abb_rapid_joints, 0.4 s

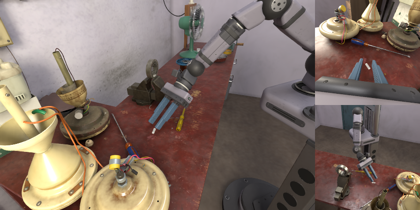R joints -62 43 97 -89 -32 57, 219 598 43, -20 74 -64, 97 26 0, 35. Torso joints 680. Camera -283 751 468, 80 -26 -54, -35 -94 -6
MoveAbsJ [-61.7,42.9,97.0,-88.7,-31.6,57.1], vmax, fine, tool0;
g_MoveTo 35.4;
Set_torso [679.6];

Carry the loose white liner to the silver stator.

MoveAbsJ [-61.4,43.7,96.7,-88.0,-31.9,56.0], vmax, fine, tool0;
